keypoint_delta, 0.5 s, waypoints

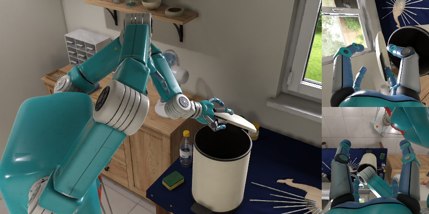R -68 532 857, 0 100 0, -15 0 99, 126, tips 0 -73 123, 72 0 123, 0 72 123, -72 0 123. L 208 734 1016, 79 47 39, 0 64 -77, 70, tips 0 42 123, 41 0 123, 0 -41 123, -43 0 123. Camera 2023, -2 56 83, 100 3 0

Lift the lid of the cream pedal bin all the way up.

R500500500 L565414586485520482501521493t500500500i500500500m500500500r504500499
